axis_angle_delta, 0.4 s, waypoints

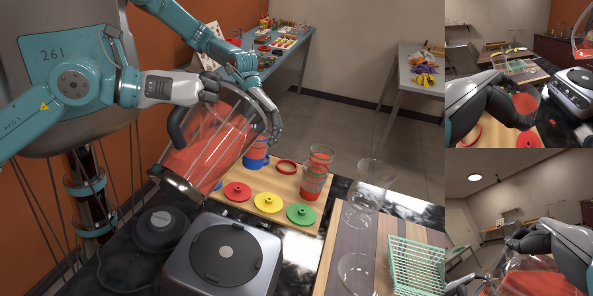R 462 76 425, 2 91 -42, 97 8 21, 0, tips 45 53 117, 21 40 66, 5 40 65. L 428 297 221, 17 -59 -79, -96 -27 0, 66, tips 14 -7 124, 21 -88 125, 3 -88 125. Base. Camera 793 -310 651, -51 65 -56, 76 64 5

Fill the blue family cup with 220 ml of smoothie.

right position: -0.1 -0.1 0.2; rotation: -0.97 -0.24 0.01 1.3; thumb: -2.0 1.5 -0.6; index: 0.0 0.3 -0.3; middle: 0.0 0.2 -0.3
left position: -3.1 7.2 -2.0; rotation: 0.01 0.00 -1.00 12.1; gripper: 5.2; thumb: 0.2 -2.0 -0.2; index: -0.1 1.3 -0.1; middle: 0.1 0.6 -0.1
